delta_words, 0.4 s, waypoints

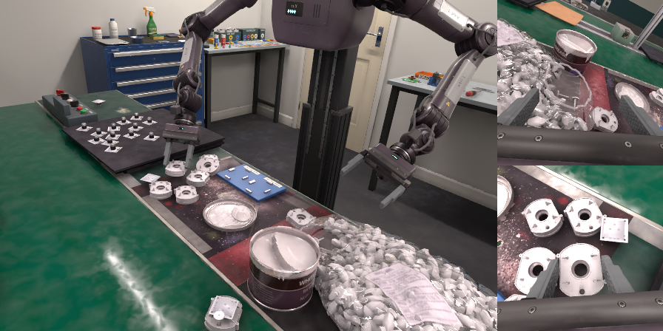R -196 509 1001, -11 77 -63, -99 0 16, 57. L 300 418 749, -76 35 -55, -65 -29 71, 110. Base. Camera 557, 2 45 89, 100 -5 0

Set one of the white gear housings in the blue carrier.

R right 61 up 61 away 3 cw 12 close 10 L right 0 tipaway 0 B499499500
